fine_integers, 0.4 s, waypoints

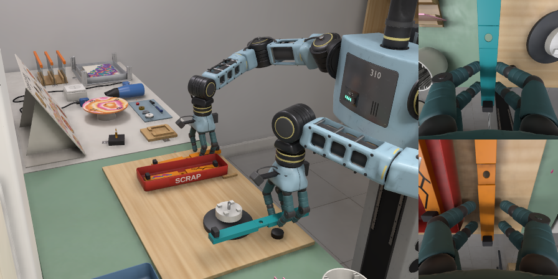R 427 -357 42, -4 -1 -100, 11 -99 0, 34, tips 19 -25 131, 19 25 131, -19 25 131, -19 -25 131. L 429 171 138, 0 0 -100, 10 -99 0, 17, tips 18 16 130, 19 -17 130, -19 -17 130, -19 16 130. Base. Camera 868 852 697, -32 -84 -43, -94 35 2
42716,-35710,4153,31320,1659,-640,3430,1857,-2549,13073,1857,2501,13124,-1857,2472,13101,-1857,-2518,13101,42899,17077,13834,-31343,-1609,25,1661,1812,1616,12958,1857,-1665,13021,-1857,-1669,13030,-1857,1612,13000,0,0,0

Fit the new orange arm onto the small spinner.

42614,-35710,3325,31323,1656,-662,3408,1857,-2555,13070,1857,2514,13118,-1857,2402,13099,-1857,-2531,13095,42901,17072,13854,-31335,-1609,7,191,1815,-1310,11345,1857,3012,9036,-1857,3018,9044,-1857,-2899,9396,-24,19,0
